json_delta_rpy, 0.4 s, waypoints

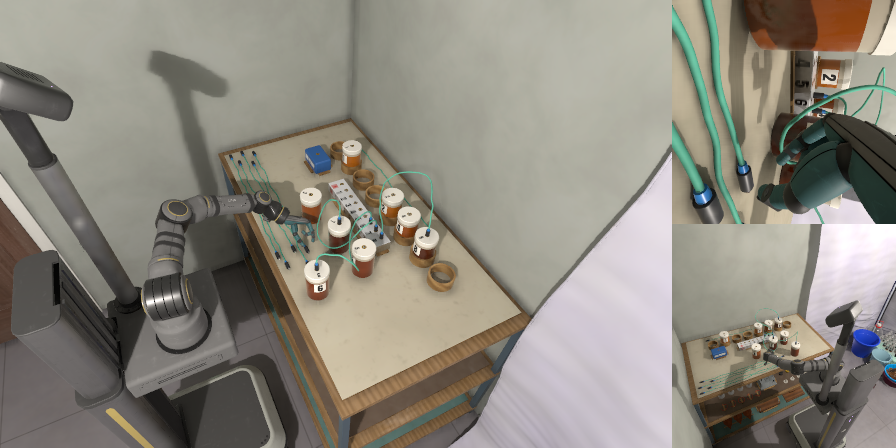R 518 222 47, 6 -70 -72, 100 2 6, 15, tips 13 20 105, 13 59 105, 5 36 62. Base. Camera 178 -707 1187, 30 61 -73, 90 -43 0

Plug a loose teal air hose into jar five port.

{"arm": {"position": {"x": -2.8, "y": -1.4, "z": -15.9}, "rotation": {"roll": 0.4, "pitch": -0.2, "yaw": -2.4}, "grip": 0.19, "thumb": {"thumb_x": 0.4, "thumb_y": -0.2, "thumb_z": 0.2}, "index": {"index_x": -0.3, "index_y": 0.3, "index_z": -0.1}, "middle": {"middle_x": -0.2, "middle_y": 0.4, "middle_z": -0.4}}, "base": {"forward": -0.2, "left": 0.0, "turn_left": 0.0}}
